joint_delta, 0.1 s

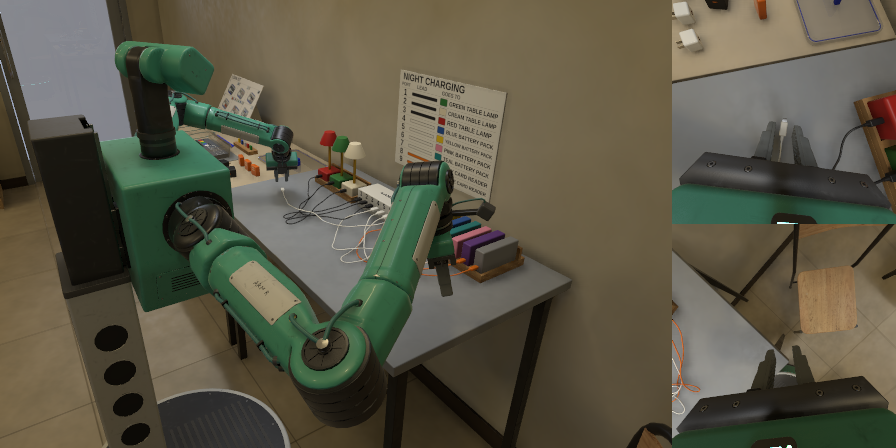R joints 123 90 -101 125 -91 102 -112, 426 -485 217, 21 -14 -97, -57 -82 0, 25. L joints 110 68 -124 104 64 -81 107, 576 534 55, 19 47 -86, 92 -38 -1, 25. Torso joints 534. Base. Camera -145 -1023 723, 47 76 -45, 85 -52 1

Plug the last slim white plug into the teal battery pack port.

L468488498488487521521500 B500500500
